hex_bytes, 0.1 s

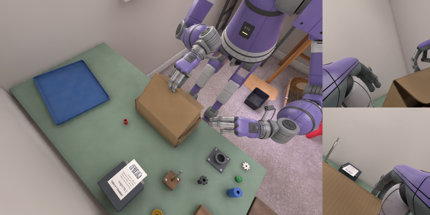R 114 492 407, -30 90 -30, -64 -43 -64, 41, tips 15 19 124, 24 75 126, 6 75 125, -10 40 66. L 255 503 257, -72 63 29, 69 67 27, 43, tips 15 -18 124, 24 -76 125, 7 -76 125, -10 -40 66. Base. Camera 686, 9 85 52, 99 -11 0

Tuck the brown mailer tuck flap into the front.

8067DB8727918008039358008008008008008008008008008008008008008008008008008008A1800800800800800800800800800800800800800800800
